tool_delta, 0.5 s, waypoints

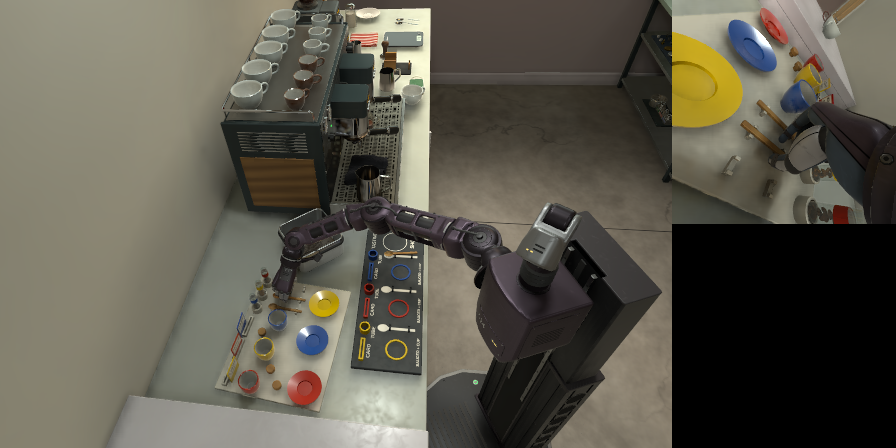R -247 1214 801, -16 99 6, -32 0 -95, 10, tips 13 23 105, 12 55 106, 5 36 62, -8 33 55, -18 33 50. Base. Camera 1208, -6 74 67, 100 8 0

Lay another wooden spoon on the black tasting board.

R501500508500500500498t500502500i500498500m500500501r500501500l500500500
